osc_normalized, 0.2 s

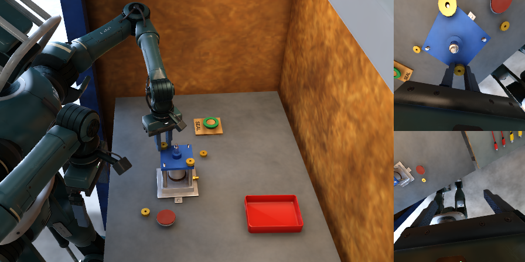R 299 -186 366, 0 0 -100, 0 -100 0, 110. L 342 242 137, 0 0 -100, -78 -62 0, 23. Base. Camera 610 -768 1105, -12 74 -66, 98 17 2

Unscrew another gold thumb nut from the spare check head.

[0.000, 0.000, 0.000, 0.000, 0.000, 0.000, -1.00, -0.003, -0.001, 0.000, 0.000, 0.002, 0.476, 1.00, 0.000, 0.000, 0.000]
